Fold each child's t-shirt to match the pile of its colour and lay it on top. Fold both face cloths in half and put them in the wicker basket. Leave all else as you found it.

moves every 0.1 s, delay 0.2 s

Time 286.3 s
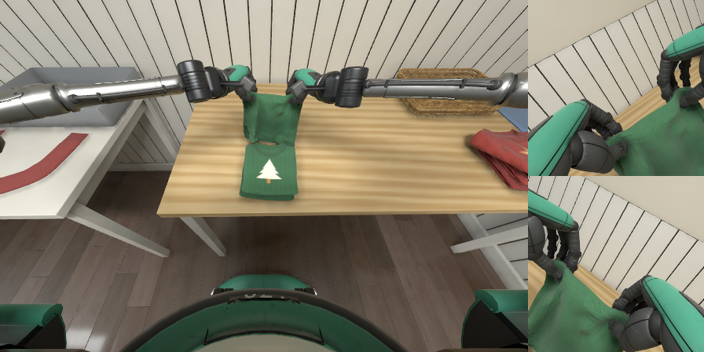C555 R519581372473589538479456588002t513544621i519560625m504561626r488562620l473556609e602528281 L488581373529588536475544414001t520457623i523440626m504442626r488447620l472448609e399536285 E500549

R499507485 L499508484498500500500
R499507483499500500500 L499508483
R500508482498500500500 L500508483499500500500e494501495
R501508482 L500507482499500500500
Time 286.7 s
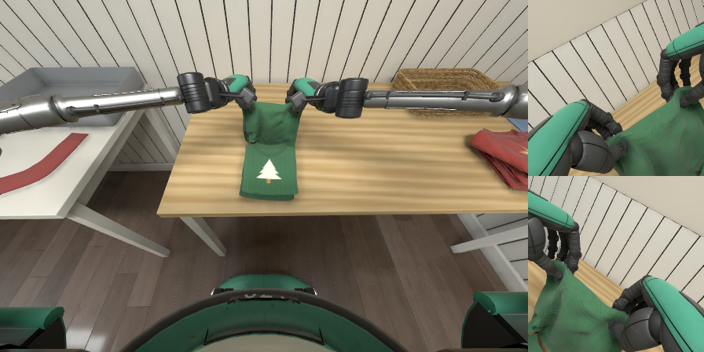C555 R519584366473589536480458588002t513544621i519560625m504561626r488562620l473556609e604530280 L488584367529589534475542413001t520457623i523440626m504442626r488447620l472448609e396538283 E500549

R500508481499500500500 L500507481498500500500
R499508481499500500500e506502494 L499508481
R499508481498500500500e505501495 L499508481
R499507481e506502494 L499509481499500500500
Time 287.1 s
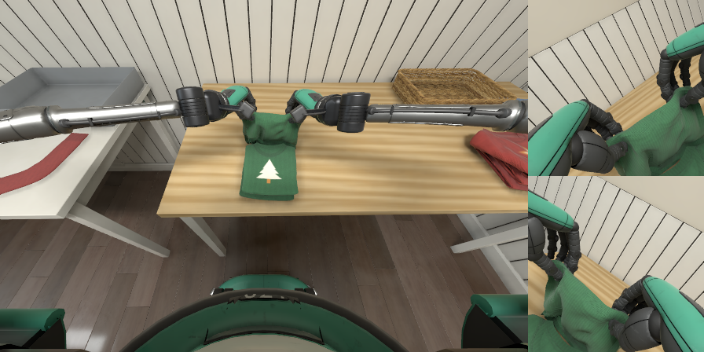C555 R519588358473590535480460589002t513544621i519560625m504561626r488562620l473556609e607532277 L488588359529590533475540412001t520457623i523440626m504442626r488447620l472448609e394540280 E500549

R500509482498500500500 L500509482498500500500
R500508483 L500508483
R500509483 L499510483498500501500
R500509483499500500500 L500510483
